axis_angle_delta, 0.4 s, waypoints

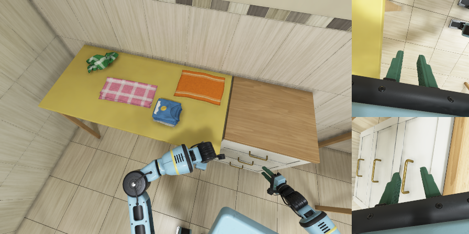R 633 -245 773, 64 45 -61, 52 33 79, 37. L 557 163 923, 0 0 -100, -100 1 0, 26. Base. Camera 382 243 1787, 41 12 -90, 27 -96 -1

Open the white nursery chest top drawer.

right position: 5.5 -3.2 -9.0; rotation: 0.63 -0.65 -0.43 25.1; gripper: 4.0
left position: 0.0 0.0 0.0
base: 0.0 0.0 0.0
